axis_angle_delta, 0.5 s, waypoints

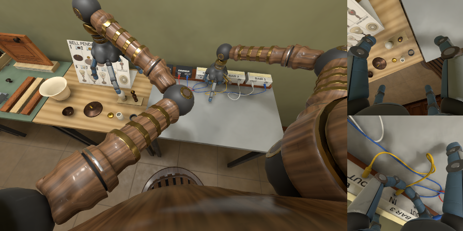R 704 -400 40, 10 -5 -99, 39 92 0, 2, tips 0 -10 163, 134 0 167, 0 11 163, -138 0 164. L 657 166 287, 0 0 -100, 0 -100 0, 195, tips 0 110 179, 110 0 179, 0 -110 179, -110 0 179. Base. Camera 102 -16 799, 47 -8 -88, -18 -98 0

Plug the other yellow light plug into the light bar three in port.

right position: 0.6 -0.2 0.0; rotation: 0.37 0.89 0.25 0.5; gripper: 0.0; thumb: 0.0 0.2 -0.2; index: 0.0 0.0 0.0; middle: 0.0 -0.4 -0.2; ring: 0.3 0.0 0.2
left position: 0.1 0.0 0.0; rotation: -0.83 -0.55 0.07 0.1
base: 0.0 0.0 0.0
